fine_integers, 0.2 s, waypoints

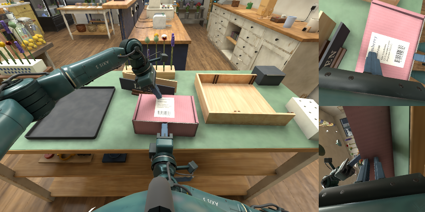R 421 -18 61, 99 -4 -13, -13 1 -99, 13. L 563 4 105, 0 -42 -91, -100 3 -2, 0. Base. Head 0 42. Camera 113 0 456, 74 0 -67, 0 -100 0
42128,-1812,6095,-12811,13417,-11667,1322,56293,354,10499,19497,-20167,4538,0,0,0,0,10,7395

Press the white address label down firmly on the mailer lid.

42224,-1879,6122,-12806,13422,-11638,1316,55293,353,9499,19533,-20169,4543,0,-13,-56,-7,36,7387
